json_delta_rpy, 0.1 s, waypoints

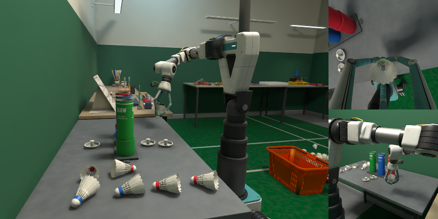R 355 -284 91, 28 19 -94, -78 -53 -34, 22, tips 0 -18 199, 15 9 199, -15 9 198. Base. Camera 699 935 374, -29 -94 -20, -96 29 2

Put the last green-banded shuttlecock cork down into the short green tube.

{"arm": {"position": {"x": 35.6, "y": 55.0, "z": 73.4}, "rotation": {"roll": -3.4, "pitch": 4.4, "yaw": -0.1}, "grip": 0.04, "thumb": {"thumb_x": 0.0, "thumb_y": 1.6, "thumb_z": -0.1}, "index": {"index_x": -3.3, "index_y": -2.1, "index_z": -0.8}, "middle": {"middle_x": 2.6, "middle_y": -1.8, "middle_z": -0.6}}, "base": {"forward": -0.1, "left": -0.8, "turn_left": 0.0}}
